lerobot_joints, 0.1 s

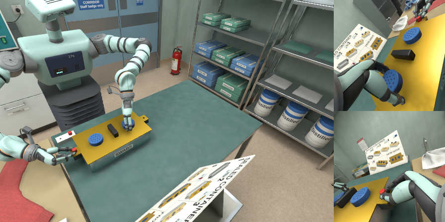R joints 57 64 -48 87 -55 23 -164, 637 -176 924, 4 95 -30, 100 -6 -6, 1, tips 17 29 105, 14 48 106, 5 38 53. L joints 104 52 -87 89 91 -58 58, 630 79 929, 1 0 -100, -90 44 -1, 67, tips 13 1 105, 18 -79 105, 3 -80 105. Torso joints 175. Base. Camera 1175 -193 1517, -55 52 -65, 65 76 6
{"right_j1.pos": 56.7, "right_j2.pos": 63.7, "right_j3.pos": -48.0, "right_j4.pos": 86.6, "right_j5.pos": -54.7, "right_j6.pos": 23.5, "right_j7.pos": -163.8, "right_grip.pos": 2, "right_thumb_x.pos": 16.9, "right_thumb_y.pos": 28.7, "right_thumb_z.pos": 105.0, "right_index_x.pos": 14.3, "right_index_y.pos": 47.8, "right_index_z.pos": 106.1, "right_middle_x.pos": 5.1, "right_middle_y.pos": 37.7, "right_middle_z.pos": 52.7, "left_j1.pos": 103.5, "left_j2.pos": 51.9, "left_j3.pos": -86.8, "left_j4.pos": 88.8, "left_j5.pos": 91.0, "left_j6.pos": -58.0, "left_j7.pos": 57.9, "left_grip.pos": 84, "left_thumb_x.pos": 12.8, "left_thumb_y.pos": 0.6, "left_thumb_z.pos": 104.6, "left_index_x.pos": 17.8, "left_index_y.pos": -79.3, "left_index_z.pos": 105.4, "left_middle_x.pos": 3.3, "left_middle_y.pos": -79.6, "left_middle_z.pos": 105.1, "t1.pos": 175.0, "forward.pos": 0.0, "left.pos": 0.0, "turn_left.pos": 0.0}

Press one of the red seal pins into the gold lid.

{"right_j1.pos": 56.8, "right_j2.pos": 62.9, "right_j3.pos": -49.0, "right_j4.pos": 85.9, "right_j5.pos": -55.2, "right_j6.pos": 23.4, "right_j7.pos": -163.7, "right_grip.pos": 0, "right_thumb_x.pos": 18.9, "right_thumb_y.pos": 69.8, "right_thumb_z.pos": 79.3, "right_index_x.pos": 22.8, "right_index_y.pos": 8.3, "right_index_z.pos": 77.2, "right_middle_x.pos": 5.1, "right_middle_y.pos": 37.7, "right_middle_z.pos": 52.6, "left_j1.pos": 103.4, "left_j2.pos": 51.6, "left_j3.pos": -86.7, "left_j4.pos": 88.0, "left_j5.pos": 91.7, "left_j6.pos": -58.1, "left_j7.pos": 57.2, "left_grip.pos": 84, "left_thumb_x.pos": 12.9, "left_thumb_y.pos": 0.7, "left_thumb_z.pos": 104.1, "left_index_x.pos": 17.8, "left_index_y.pos": -79.5, "left_index_z.pos": 105.5, "left_middle_x.pos": 4.1, "left_middle_y.pos": -79.0, "left_middle_z.pos": 105.4, "t1.pos": 173.9, "forward.pos": 0.1, "left.pos": 0.1, "turn_left.pos": 0.0}
